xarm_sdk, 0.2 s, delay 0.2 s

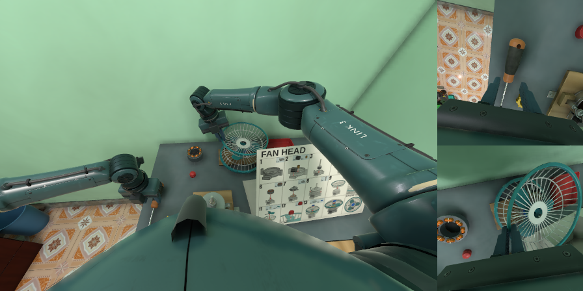R 553 -89 918, -3 -35 -94, -7 -93 35, 6. L 351 203 839, 0 0 -100, -13 -99 0, 42. Base. Head -8 48. Camera 108 -11 1371, 66 -9 -74, -14 -99 0
right.set_servo_cartesian([552.9, -89.2, 917.6, 159.5, 0.5, -4.2])
right.set_gripper_position(49)
left.set_servo_cartesian([351.3, 202.5, 839.2, 179.8, -0.1, -7.5])
left.set_gripper_position(322)
base.move(0.0, 0.0, 0.0)
head.move(-8.1, 47.9)

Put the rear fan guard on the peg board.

right.set_servo_cartesian([552.5, -88.6, 905.3, 159.4, 0.3, -4.4])
right.set_gripper_position(0)
left.set_servo_cartesian([351.0, 202.6, 839.1, 179.8, -0.2, -7.6])
base.move(-0.1, 0.0, 0.0)
